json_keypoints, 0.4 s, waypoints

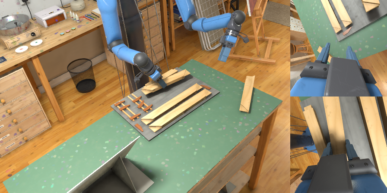R 383 -137 63, 4 46 -89, 100 -10 0, 45. L 553 151 165, 15 -60 -79, -71 49 -51, 55. Base. Camera 1387 -829 1028, -66 38 -65, 58 81 -11
{"right": {"points": [378.0, -192.3, 169.0, 351.2, -133.8, 62.7, 415.5, -140.0, 62.8]}, "left": {"points": [534.7, 222.6, 259.1, 526.5, 169.2, 145.6, 579.4, 132.6, 183.6]}, "base": [0.0, 0.0, 0.000]}

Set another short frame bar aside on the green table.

{"right": {"points": [357.1, -253.4, 171.0, 376.0, -194.2, 64.7, 415.4, -232.3, 64.7]}, "left": {"points": [534.1, 222.3, 259.5, 526.1, 168.9, 146.0, 578.9, 132.4, 184.0]}}
